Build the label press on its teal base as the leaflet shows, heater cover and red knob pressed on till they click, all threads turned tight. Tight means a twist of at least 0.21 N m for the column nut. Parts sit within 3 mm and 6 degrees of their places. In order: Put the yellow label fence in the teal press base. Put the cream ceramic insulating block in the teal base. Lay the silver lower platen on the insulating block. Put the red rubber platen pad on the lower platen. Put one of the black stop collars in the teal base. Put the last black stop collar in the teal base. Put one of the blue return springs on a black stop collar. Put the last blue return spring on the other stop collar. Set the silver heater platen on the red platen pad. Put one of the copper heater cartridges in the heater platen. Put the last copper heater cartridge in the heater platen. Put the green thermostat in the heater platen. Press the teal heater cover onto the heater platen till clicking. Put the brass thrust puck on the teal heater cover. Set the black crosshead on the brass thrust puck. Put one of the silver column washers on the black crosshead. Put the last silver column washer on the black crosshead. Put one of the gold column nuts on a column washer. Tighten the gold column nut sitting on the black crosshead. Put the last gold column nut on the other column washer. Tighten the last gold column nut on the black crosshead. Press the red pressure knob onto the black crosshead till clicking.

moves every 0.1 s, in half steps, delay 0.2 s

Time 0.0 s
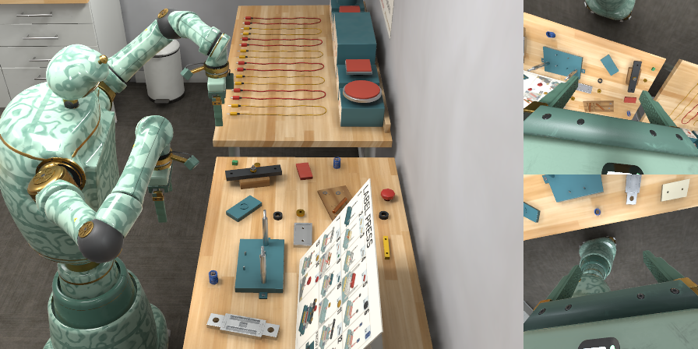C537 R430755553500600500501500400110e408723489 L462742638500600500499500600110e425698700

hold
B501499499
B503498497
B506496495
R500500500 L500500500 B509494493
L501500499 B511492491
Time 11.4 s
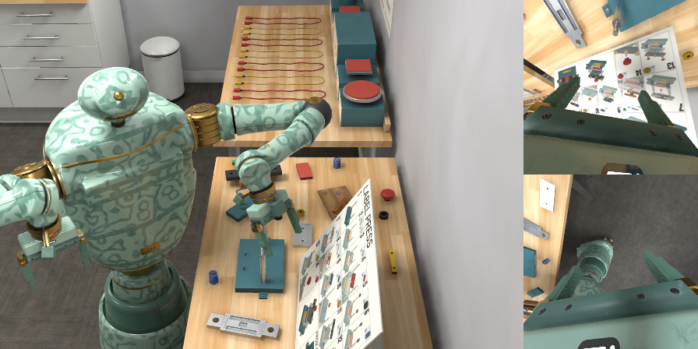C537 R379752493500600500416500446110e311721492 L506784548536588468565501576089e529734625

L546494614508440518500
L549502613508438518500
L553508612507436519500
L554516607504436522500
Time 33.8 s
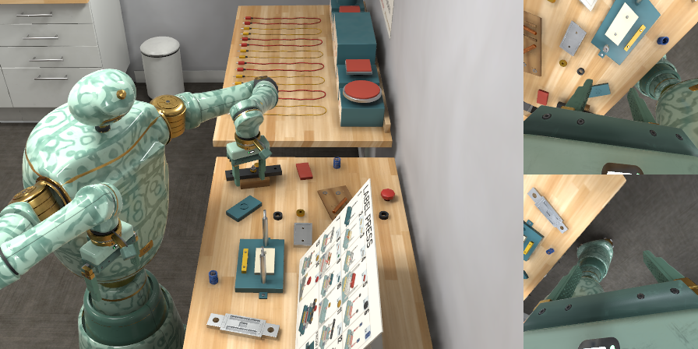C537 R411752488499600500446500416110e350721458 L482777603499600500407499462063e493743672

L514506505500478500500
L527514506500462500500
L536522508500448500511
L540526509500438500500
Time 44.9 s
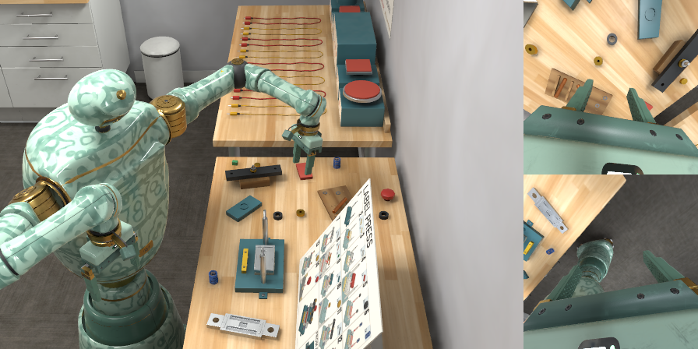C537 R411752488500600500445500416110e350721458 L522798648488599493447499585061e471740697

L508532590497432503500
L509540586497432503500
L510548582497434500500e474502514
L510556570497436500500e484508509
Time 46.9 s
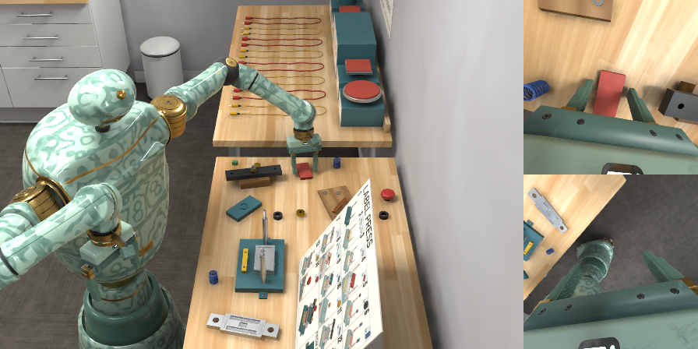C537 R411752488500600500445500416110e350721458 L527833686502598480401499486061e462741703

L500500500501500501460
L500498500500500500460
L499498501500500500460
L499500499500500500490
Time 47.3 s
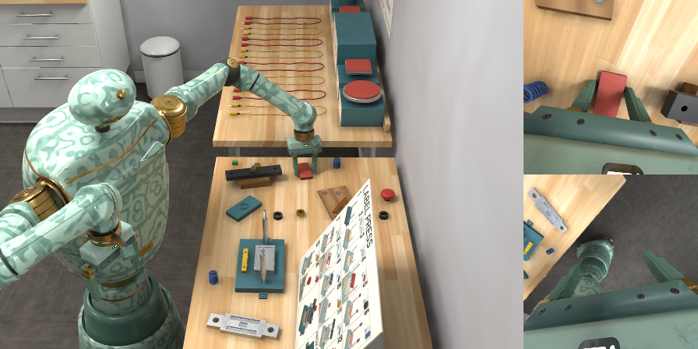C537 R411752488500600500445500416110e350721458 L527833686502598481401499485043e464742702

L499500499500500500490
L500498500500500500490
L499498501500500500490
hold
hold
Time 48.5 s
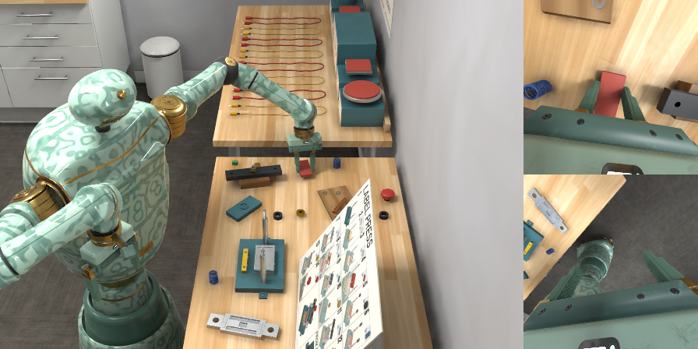C537 R411752488499600500445500416110e350721458 L527829686502598481401499487039e461741704

L483438432500566500500
L483448417500570500500
L484458413500570500500
L486464407500570500500
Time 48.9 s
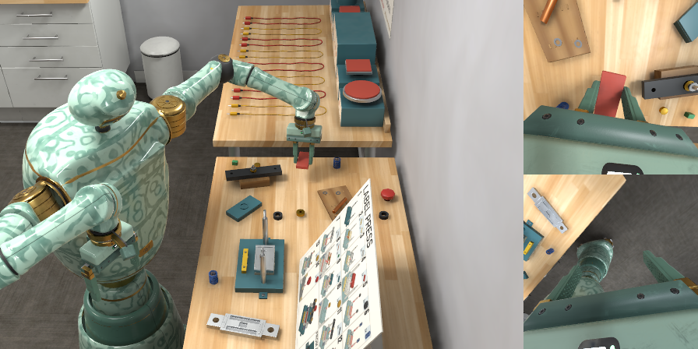C537 R411752488499600500445500416110e350721458 L524814676495598481404500527039e459740705

L486470404500570500500
L488474406500568500500
L491478406500568500500
L492480404500568500500
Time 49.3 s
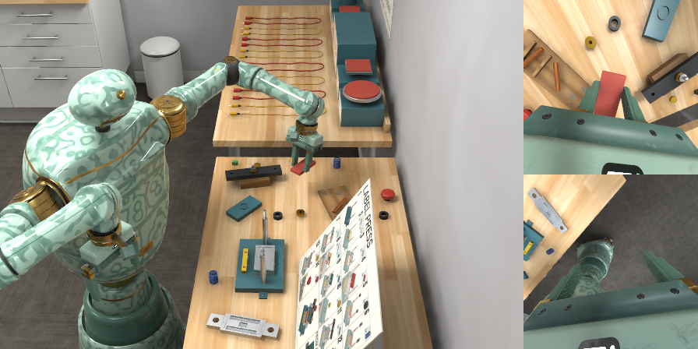C537 R411752488499600500445500416110e350721458 L521807656486598487430500572039e467740701

L493482405501568499500
L495484404500568497500e562500437
L493488405499568499500e557492436
L493490405500568500500e556496429
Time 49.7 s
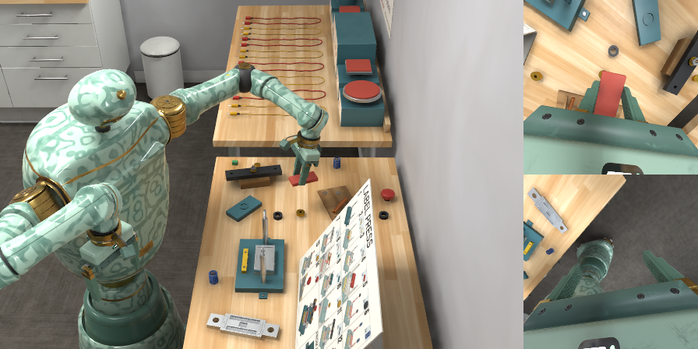C537 R411752488499600500445500416110e350721458 L519802635482598496476499597039e479742690

L493492405500568500500
L493498405500566500500
L489500404500566497500
L482506406500568497500
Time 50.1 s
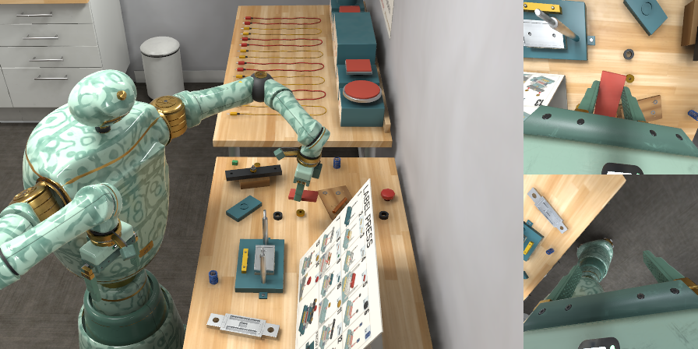C537 R411752488499600500445500416110e350721458 L518800613482598506528500596039e492741674

L474514412500568497500
L460524419499568499500
L448532429499568499500
L438540447500568500500
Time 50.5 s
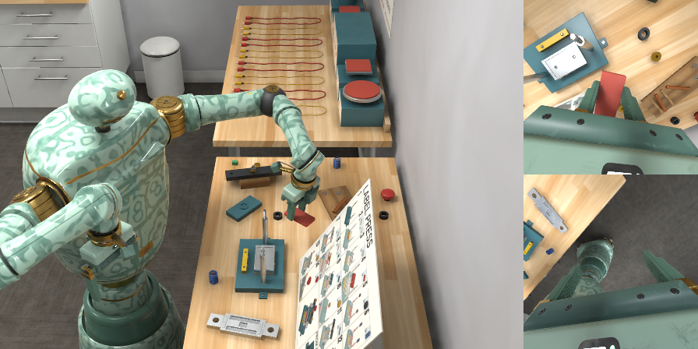C537 R411752488499600500445500416110e350721458 L513802592488598514572499569039e500743655

L430546464500566500500
L431548481499560499500
L439546491499552499500
L463540496500534500500
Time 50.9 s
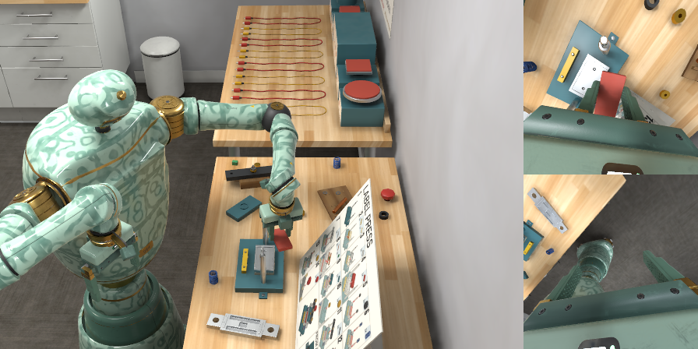C537 R411752488499600500445500416110e350721458 L500811580496598518597499524039e501750643

L484532499500516500500
L496518502
L499504501500500500500
hold
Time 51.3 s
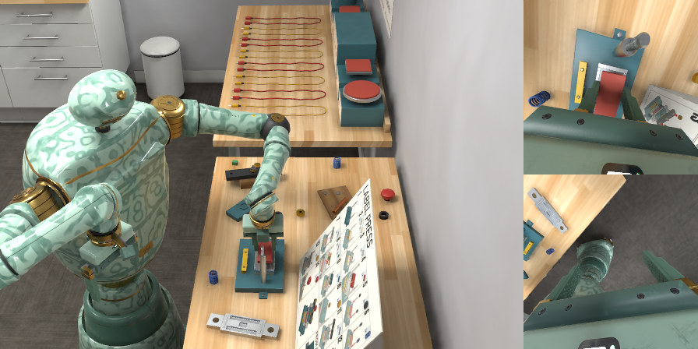C537 R411752488500600500445500416110e350721458 L491820579502598518600498496039e500757641

L500498500
hold
hold
L499504501504500501500
L497508500506500503500
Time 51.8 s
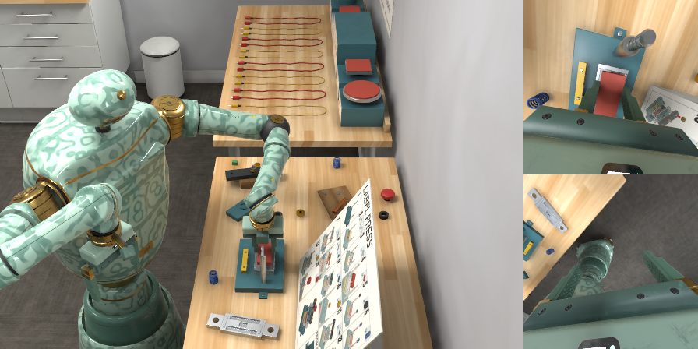C537 R411752488499600500445500416110e350721458 L491821579502598518600499496039e500757641

L497512500
L499514501
hold
L500502500
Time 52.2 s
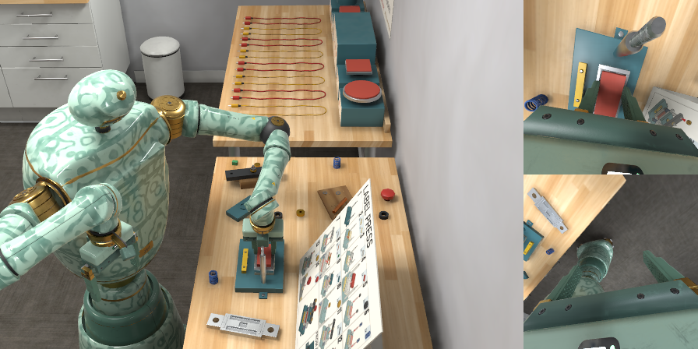C537 R411752488499600500445500416110e350721458 L491823579501598521600500496039e500758639

hold
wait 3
L500498500500500500523
hold
hold
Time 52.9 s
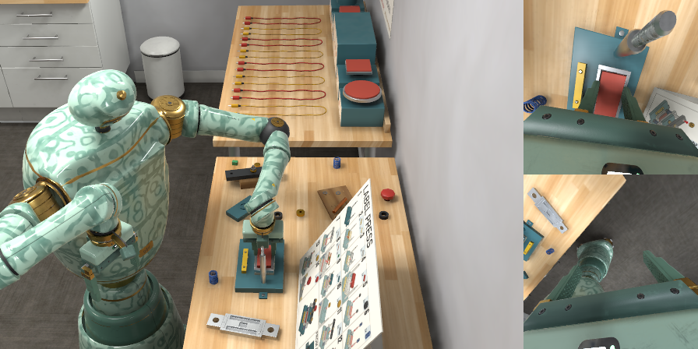C537 R411752488500600500445500416110e350721458 L491824579501598521600500496039e500759639

L499500501
L499492501
L499476501
L514464502503496500500
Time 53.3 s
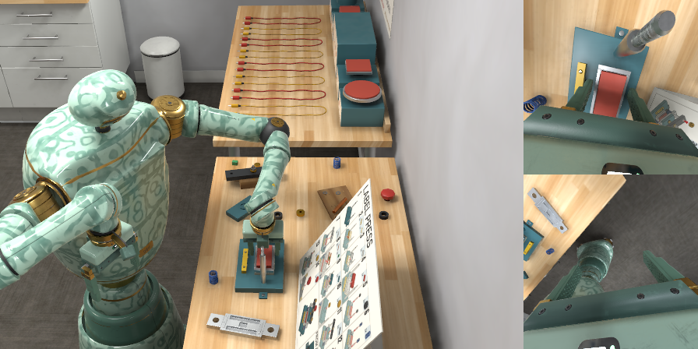C537 R411752488499600500445500416110e350721458 L491824579501598521600500496062e500759639

L543462503506488500500
L568464518510482501485
L582466541513478501500e501476517
L573472568514474499500
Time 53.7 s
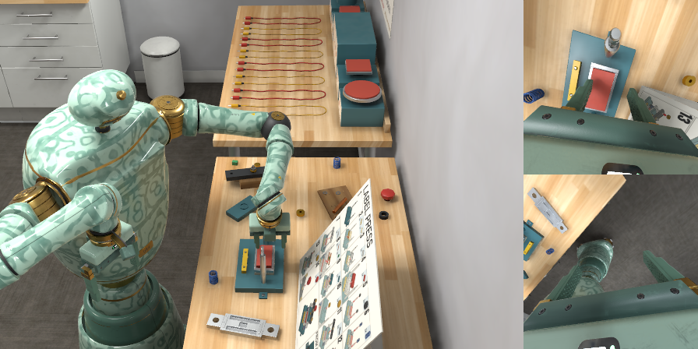C537 R411752488500600500445500416110e350721458 L497817579500597523600500502062e501754639

L550482594514474502500
L526492609516474503500
L499504615516474503500
L479514613516474503500
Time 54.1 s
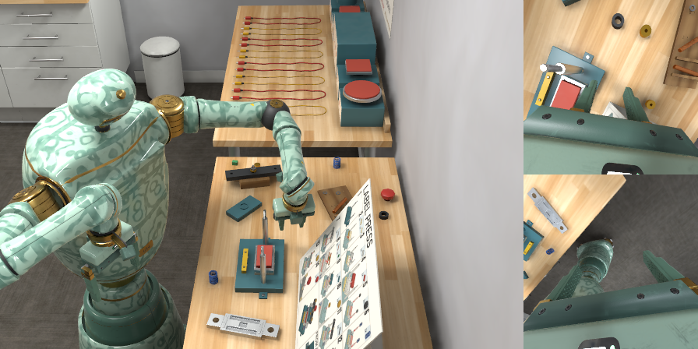C537 R411752488499600500445500416110e350721458 L512812596493594533598500521047e501748647

L465522608514474505500
L459528597513476506500
L461534580512478505500
L466534559510482504500
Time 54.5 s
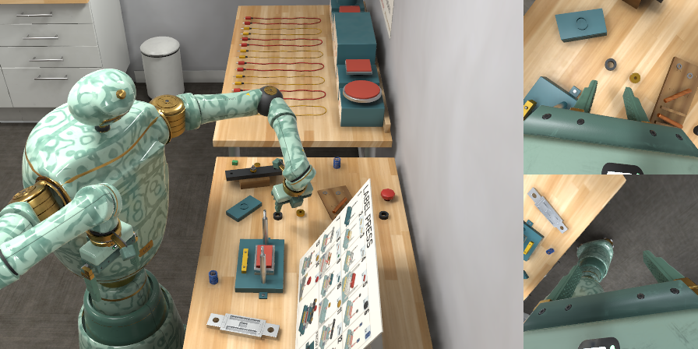C537 R411752488500600500445500416110e350721458 L507815620483590541592499540047e496747664

L478526534507488504500
L488516516
L495508506501498501500
L499502501
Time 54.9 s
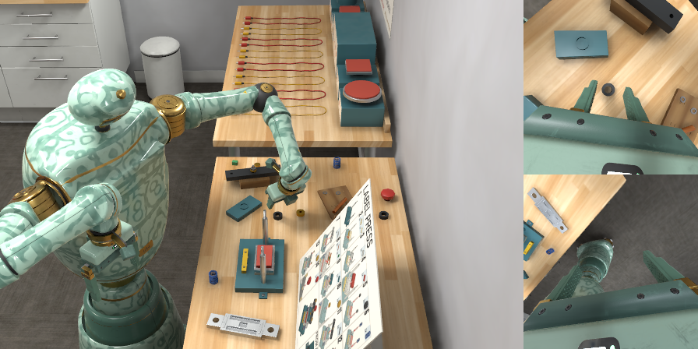C537 R411752488500600500445500416110e350721458 L501822632476586544586499550047e492748672

hold
hold
L500514500
L500530503
L500540503
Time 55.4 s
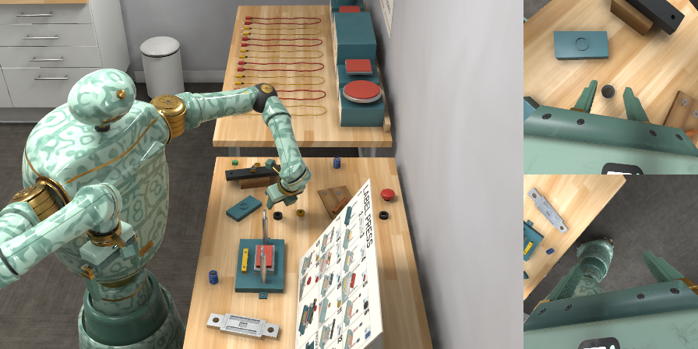C537 R411752488500600500445500416110e350721458 L501822632475586544586499551047e492749672

L500542500
L500532500
L500520500
hold
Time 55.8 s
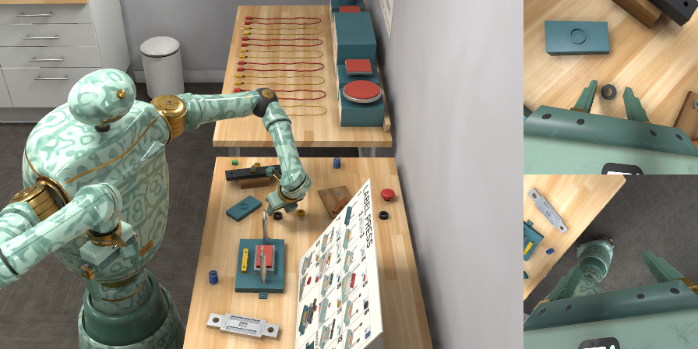C537 R411752488500600500445500416110e350721458 L501830632475586544586499551047e492752670

L499502499
hold
L499498501500500500460
L499498501500500500460
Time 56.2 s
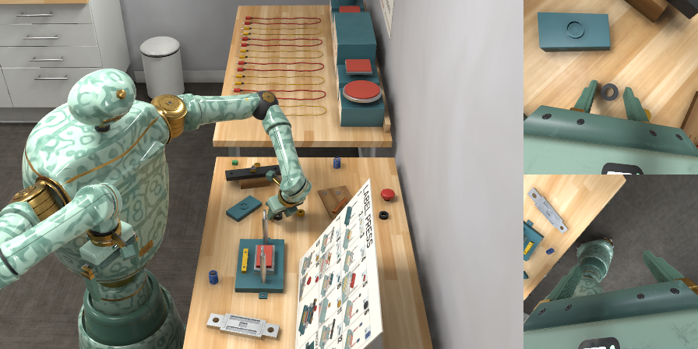C537 R411752488500600500445500416110e350721458 L501833632475586544586499551047e492754670

L500500500500500500460
L500500500
hold
L499498501499500499490
L500498500499500499490
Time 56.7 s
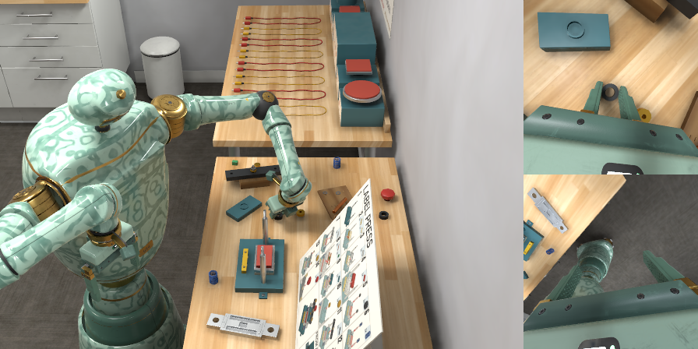C537 R411752488499600500445500416110e350721458 L501833632475586544586499551029e493754670

L500500500500500500490
hold
hold
hold
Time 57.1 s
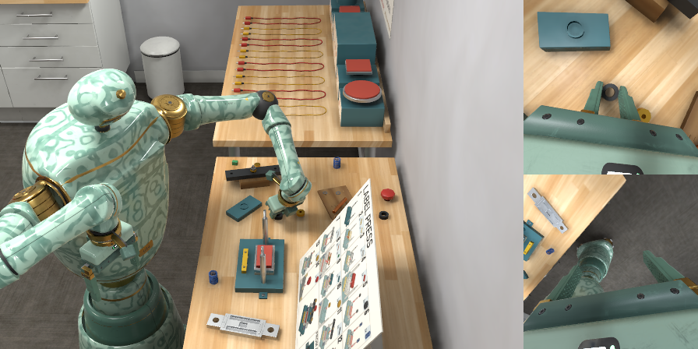C537 R411752488500600500445500416110e350721458 L501833632475586544586499551028e492754670

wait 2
L500480500
L499460499500502500500
L497434492500506500500
L495414482501512501500
L498398469501524501500
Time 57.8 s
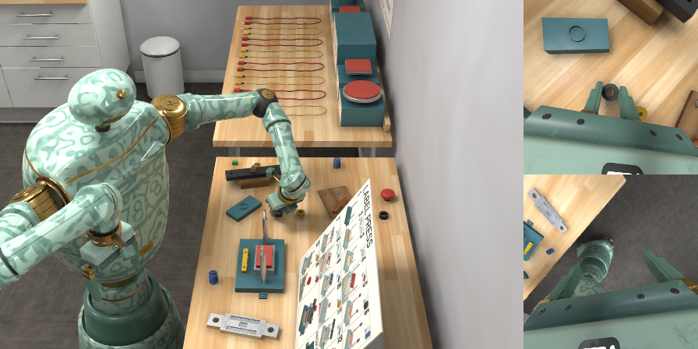C537 R411752488499600500445500416110e350721458 L501829632476587544587499550028e492752671

L500392457501534501500
L500392443501536501500
L496400432501536501500e525422439
L486414417501538501500e524406414
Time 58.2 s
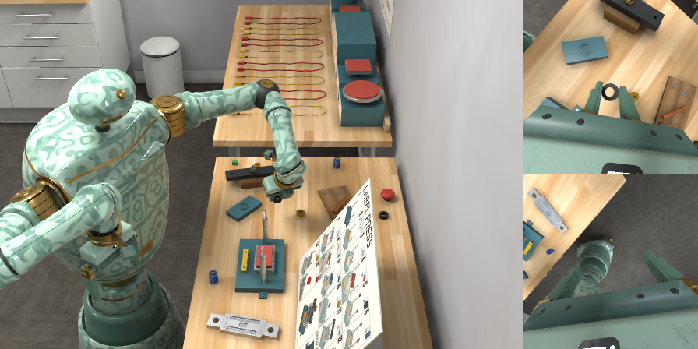C537 R411752488499600500445500416110e350721458 L501808625484587547594499534028e494743669

L475434408500536500500e517420406
L465464407500530500500e514458403
L463496421500524500500
L475516450
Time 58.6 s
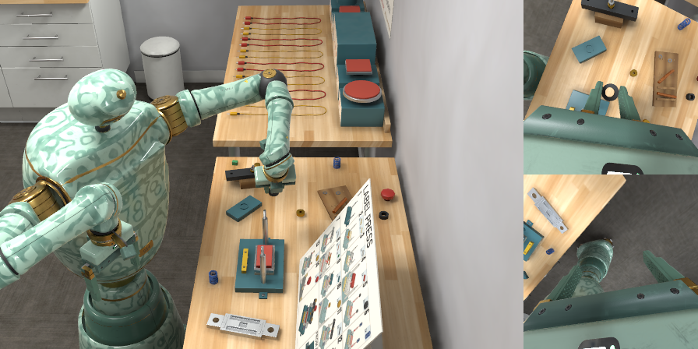C537 R411752488499600500445500416110e350721458 L498789607498587550600499507028e499725652

L487524478499504501500
L497518495
hold
hold
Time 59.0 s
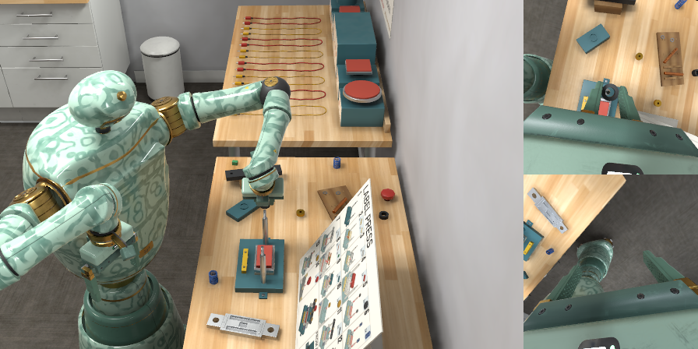C537 R411752488499600500446500416110e350721458 L492791595503587550600499496028e501725638

hold
L497504500
L497508500
L500512500
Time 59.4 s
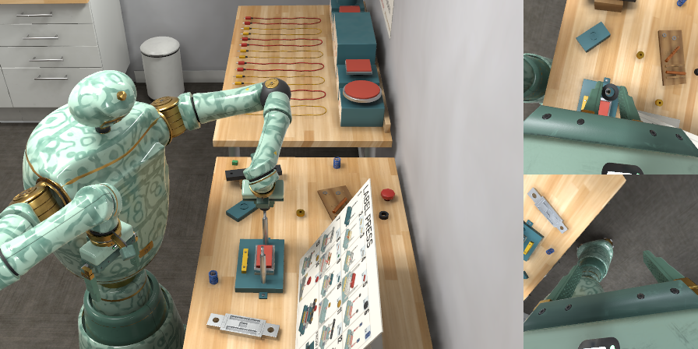C537 R411752488500600500445500416110e350721458 L492792595503587550600499496028e501726638

L500516500
L499522501
L499526501
L499530501
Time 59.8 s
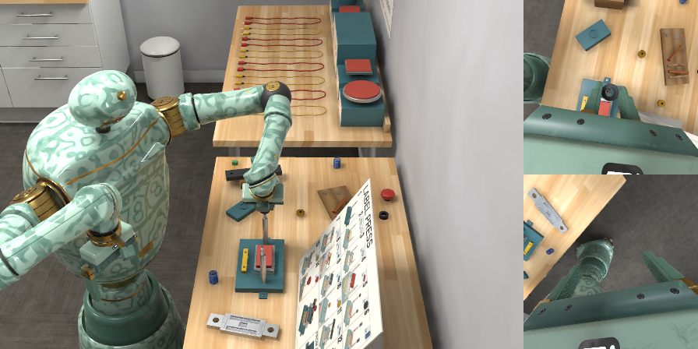C537 R411752488500600500445500416110e350721458 L492795595503587550600500496028e501728638

L500530500
L499526499
L497526500
L500540500
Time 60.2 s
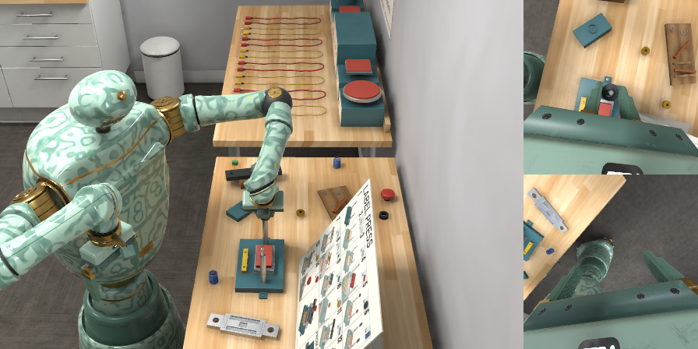C537 R411752488500600500445500416110e350721458 L492802595502587550600500496028e502733637

L500556500e500550497
L500568500
L499574501
L499568501
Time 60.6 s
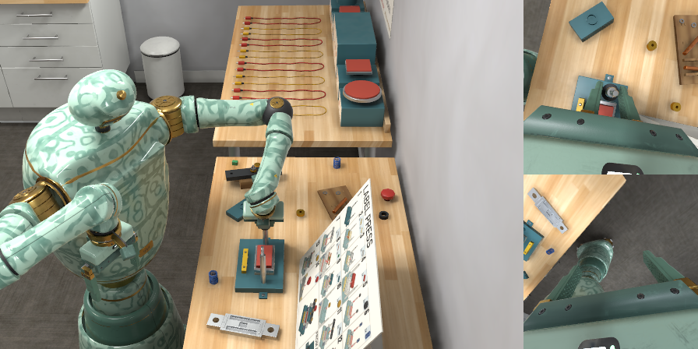C537 R411752488500600500445500416110e350721458 L492812595502586550600500496028e502740636

L500554500
L500538500
L499524501
L499512501
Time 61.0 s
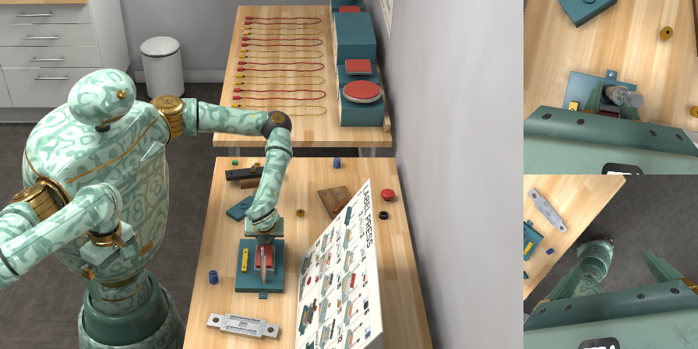C537 R411752488499600500445500416110e350721458 L492826595502586550600500496028e501751635

hold
hold
L500500500500500500519
hold
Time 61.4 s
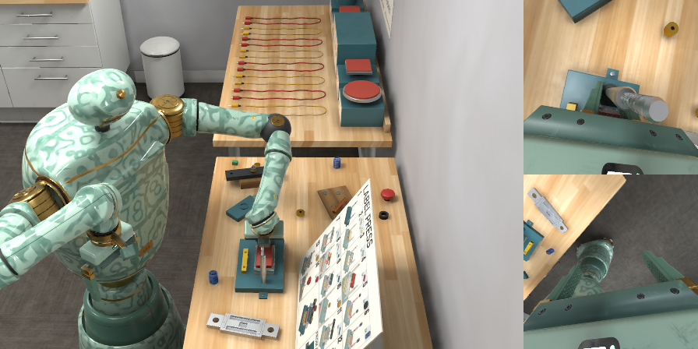C537 R411752488500600500445500416110e350721458 L492828595502587550600500496028e501753635

hold
hold
L499490499
L499474499
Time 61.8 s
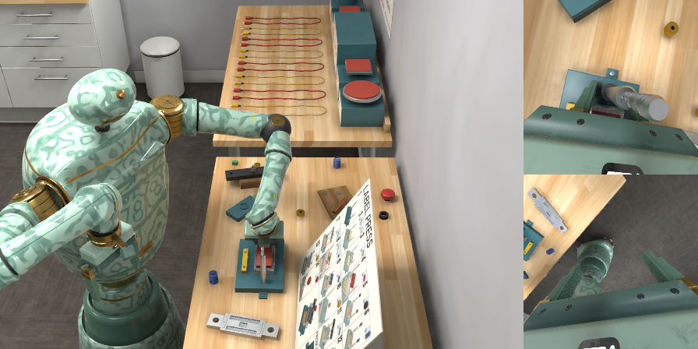C537 R411752488499600500445500416110e350721458 L492829595502587550600500496047e501753635

L498452487
L498432469
L499414456
L503400452e499430459
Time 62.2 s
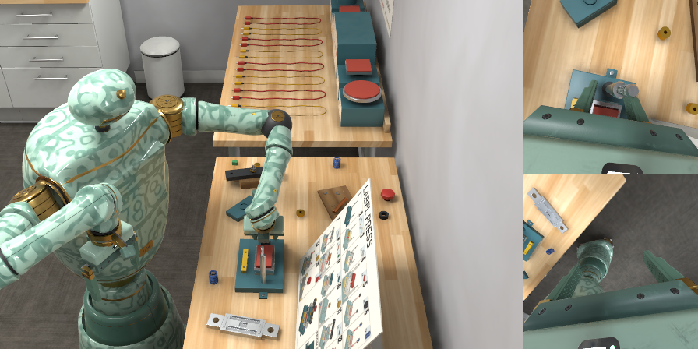C537 R411752488499600500445500416110e350721458 L492821593503587550600500496047e502749634

L516394461e495428469
L537396480e494430492
L564416506500512500500
L590452538500534500500e500478545
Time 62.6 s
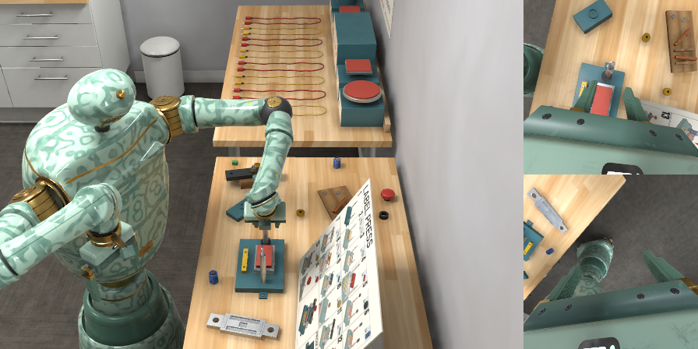C537 R411752487499600500445500416110e350721458 L494799584503587550600500496047e501734627

L606482555500552500500e502506566
L610500561501558499500e503540575
L610512561501558499500
L610520561501560499500
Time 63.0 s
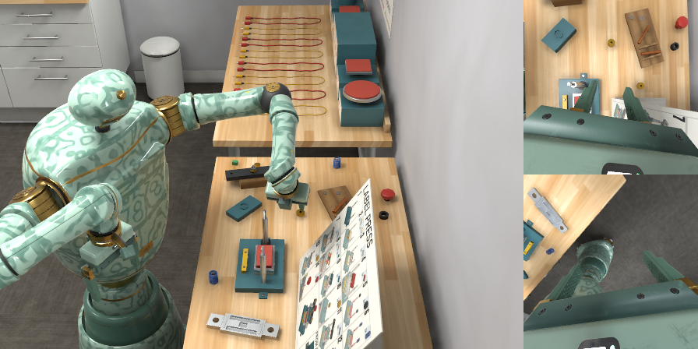C537 R411752488500600500445500416110e350721458 L515790591516587546595500468047e501728636

L611524559500560497500
L612526560500560497500
L608528559500558497500
L607530558500560497500
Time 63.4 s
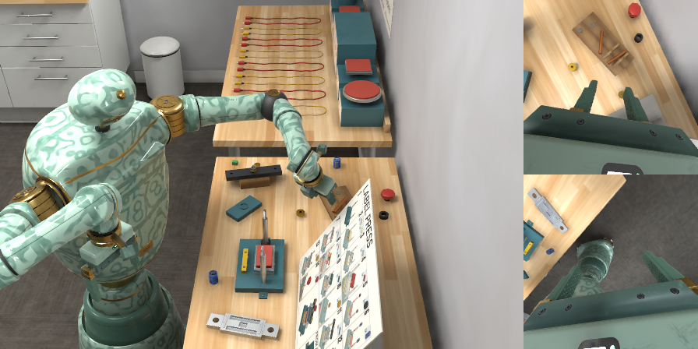C537 R411752488500600500445500416110e350721458 L539794604533587535572501431047e500744653

L605534554498560496500
L606538552500560494500
L603544550500560494500
L600552550498556496500
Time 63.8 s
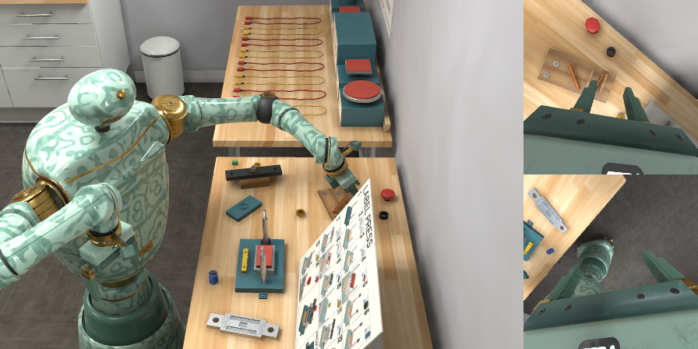C537 R411752488500600500445500416110e350721458 L562802616544588518536500407047e495753665

L589558545498542496500
L569564537
L545560527501506496500
L522546514
